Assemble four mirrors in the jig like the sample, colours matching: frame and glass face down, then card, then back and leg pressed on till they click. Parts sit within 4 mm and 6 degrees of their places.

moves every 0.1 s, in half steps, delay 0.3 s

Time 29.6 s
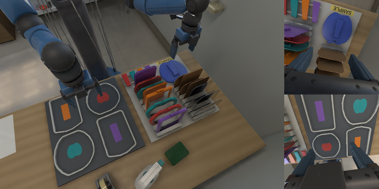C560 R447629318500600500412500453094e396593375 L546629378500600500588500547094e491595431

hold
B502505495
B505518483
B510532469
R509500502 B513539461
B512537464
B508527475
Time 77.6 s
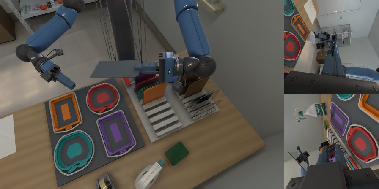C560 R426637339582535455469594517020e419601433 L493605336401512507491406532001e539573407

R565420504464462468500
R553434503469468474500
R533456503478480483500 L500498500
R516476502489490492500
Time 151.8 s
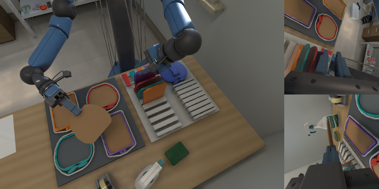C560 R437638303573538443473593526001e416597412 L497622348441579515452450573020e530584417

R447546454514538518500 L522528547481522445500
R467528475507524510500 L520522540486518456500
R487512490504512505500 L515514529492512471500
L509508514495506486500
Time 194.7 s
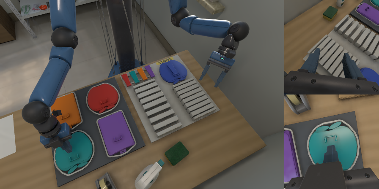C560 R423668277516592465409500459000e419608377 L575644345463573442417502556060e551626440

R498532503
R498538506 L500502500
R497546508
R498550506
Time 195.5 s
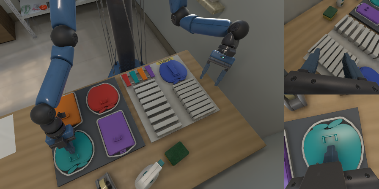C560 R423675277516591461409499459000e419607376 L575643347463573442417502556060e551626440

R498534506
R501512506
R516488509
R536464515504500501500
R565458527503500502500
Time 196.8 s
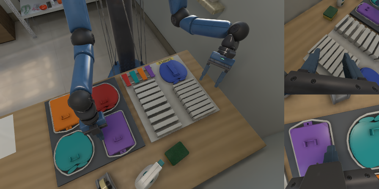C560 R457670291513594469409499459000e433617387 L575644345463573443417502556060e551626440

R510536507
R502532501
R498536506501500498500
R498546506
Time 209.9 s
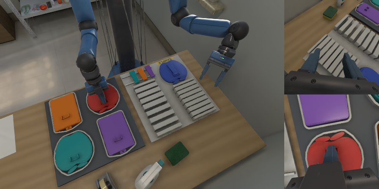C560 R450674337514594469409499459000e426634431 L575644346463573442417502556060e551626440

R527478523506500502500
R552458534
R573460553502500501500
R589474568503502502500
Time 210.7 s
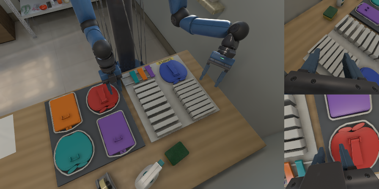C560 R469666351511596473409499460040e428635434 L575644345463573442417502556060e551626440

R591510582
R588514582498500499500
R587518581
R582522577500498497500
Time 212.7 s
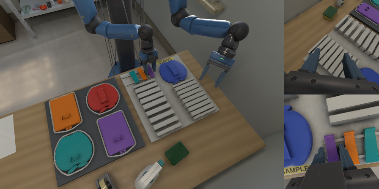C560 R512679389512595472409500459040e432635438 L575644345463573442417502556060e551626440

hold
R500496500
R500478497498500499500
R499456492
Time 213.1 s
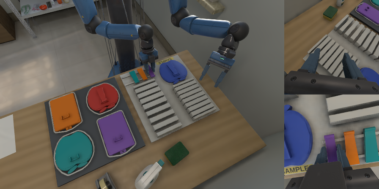C560 R512679389512595472409500459028e432635438 L575644345463573442417502556060e551626440

R492440471496502499500
R486434446493504500500
R477442417490504500500
R470454397487504500500
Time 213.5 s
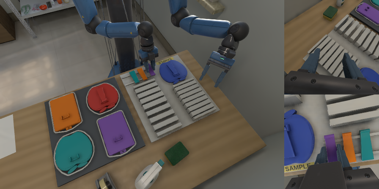C560 R511672387513595471409500459028e433635437 L575644345463573442417502556060e551626440

R462468388489504502500
R459478386493504502500
R458490387498504503500
R455500388502502504500
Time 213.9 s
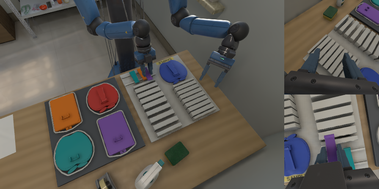C560 R506660368512592463408497461028e436634433 L575644345463573442417502556060e551626440

R451510390505500504500
R448518393506500502500
R446524396506498499500
R445526398507498498500
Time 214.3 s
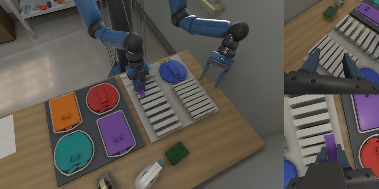C560 R496659343509593463407495463028e441632423 L575644345463573442417502556060e551626440

R442528401507498498500
R439530406507496498500
R438530410504496498500
R441526420501496498500
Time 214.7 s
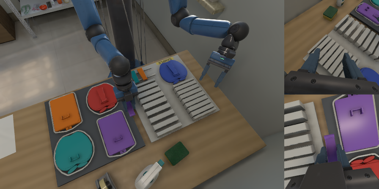C560 R483664320510594469408498462028e442628410 L575644345463573442417502556060e551626440

R457518444
R474512468498498499500
R490506487
R500500497
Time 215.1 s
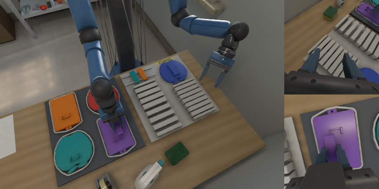C560 R470670301513595472409500459028e439621395 L575644345463573442417502556060e551626440

hold
hold
hold
hold
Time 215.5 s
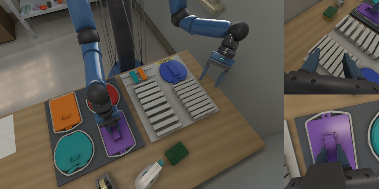C560 R468671299513595471409500458028e438619392 L575644345463573442417502556060e551626440

R499504502
R499510502
R499514502
R499514502
R499510502
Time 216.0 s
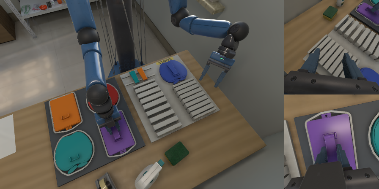C560 R468672299513595472409500458028e438619392 L575644345463573442417502556060e551626440

R500506500502500501510
R500502500502500501508
hold
hold
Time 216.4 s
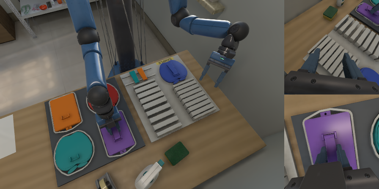C560 R468675299513595472409500458028e438620393 L575644345463573442417502556060e551626440

hold
hold
R500498500
R502490497
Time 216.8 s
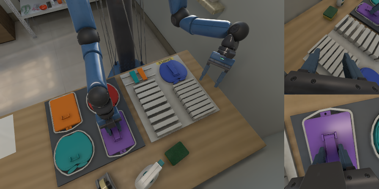C560 R468675299513595472409500458036e438619392 L575644345463573442417502556060e551626440

R506480489
R512480474
R519484462500500500464
R520490460
R514496468
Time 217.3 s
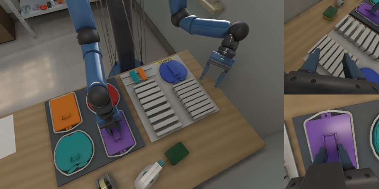C560 R468673298513595472409500458036e439619391 L575644345463573442417502556060e551626440

R508498483
hold
hold
hold
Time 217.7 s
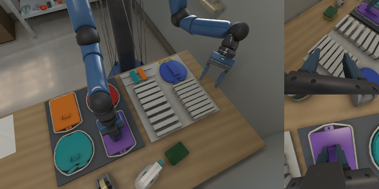C560 R472671290513595472409500458018e442612383 L575644345463573442417502556060e551626440

R498500499
hold
R500502500
R500508500
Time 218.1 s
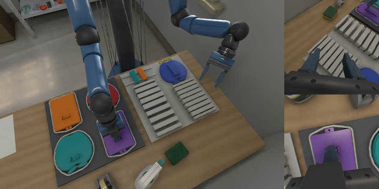C560 R472671289513595472409500458000e442611382 L575644345463573442417502556060e551626440

R499516502
R499522502
R499528504
R498536506500500500500
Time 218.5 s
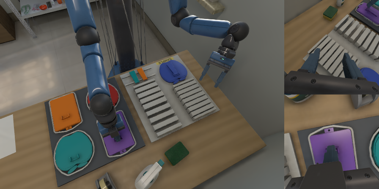C560 R472672289513595472409500458000e442611382 L575644345463573442417502556060e551626440

R498546506
R497550508
R497552508
hold
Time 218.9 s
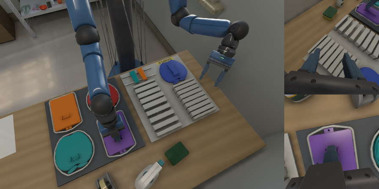C560 R472673289513594470409500459000e442611382 L574643346463573442417502556060e551626440

hold
R498534506
R500512510
R511488526506502502500
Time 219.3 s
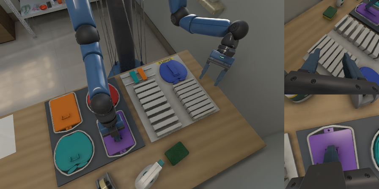C560 R472674289514594469409500459000e442611382 L574643346463573442417503556060e551626440

R522466547505502504540
R534454574502504504500
R544466601502506504500
R544482611502506504500
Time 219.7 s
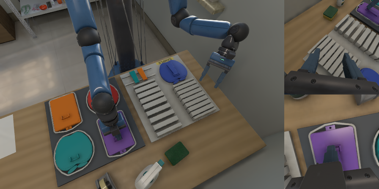C560 R474672292512595472409500459000e442613384 L575644344463573443417502556060e551626440

R541492612502506504500
R538496615502506501500
R534498617498504499500
R533500618497502500500
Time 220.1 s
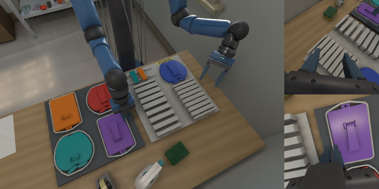C560 R483665314508596472407497463019e444622398 L575644346463573442417502556060e551626440

R532502620497502500500
R529506620497500498500
R526512621498498496500
R525516619501496496500
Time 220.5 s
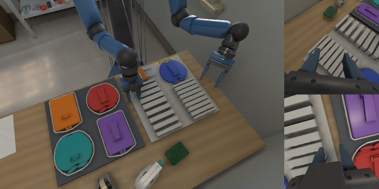C560 R491665339507595470406496466040e442630416 L575644345463573443417502556060e551626440

R524518617502492497500
R522520607504492498500
R517522593504492498500
R511516564
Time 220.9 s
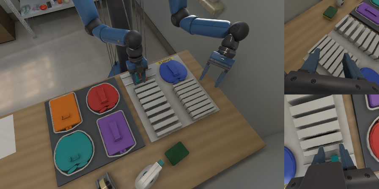C560 R497667365510595469407498464040e434634432 L575644345463573442417502556060e551626440

R508510536501496498500
hold
hold
hold
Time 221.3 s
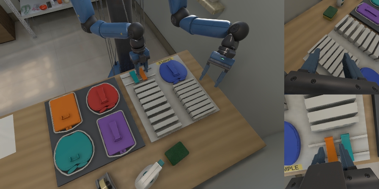C560 R500671382512595471409499460040e427635440 L575644345463573442417502556060e551626440

hold
R500512503
R500526503502500501500
R500532500
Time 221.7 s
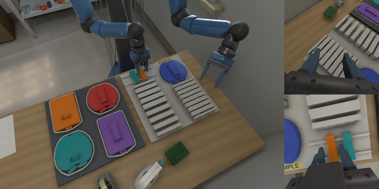C560 R500672383513595471409500459040e426635440 L575644345463573442417502556060e551626440

R501526498
R499516502
R499506502500500500460
hold
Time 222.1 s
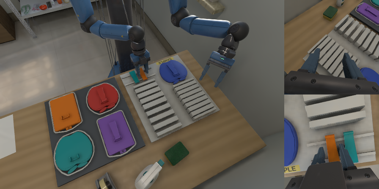C560 R501677383512595472409500459040e426635440 L575644345463573442417502556060e551626440

R500500500
hold
hold
hold
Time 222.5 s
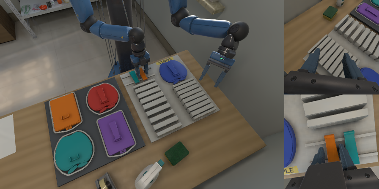C560 R500678384512595472409500459040e425635441 L575644345463573442417502556060e551626440

R500496500
R497478500
R490460497
R470450487502498501500
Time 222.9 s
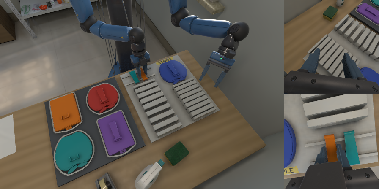C560 R501678384512595472409500459028e425635441 L575644345463573442417502556060e551626440

R445450476505498504500
R419460464506500505500
R402474453506500505500
R398482442505502504500
